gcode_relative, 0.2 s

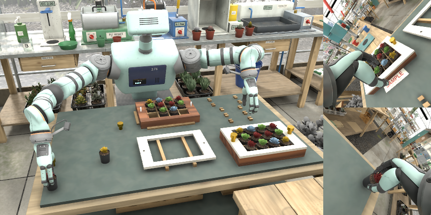R 749 -406 58, 0 0 -100, 100 1 0, 32, tips 13 16 105, 18 60 105, 3 61 105. L 580 335 132, 0 0 -100, -100 0 0, 50, tips 13 -8 105, 18 -71 106, 4 -70 106. Base. Camera 1497 -203 699, -85 17 -49, 20 98 0

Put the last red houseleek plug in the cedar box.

T1 G91 G1 X-0.1 Y-0.3 Z24.4 A0.0 B0.0 C0.0 S17.3
T2 G91 G1 X0.0 Y0.0 Z0.0 A0.0 B0.0 C0.0 S49.5
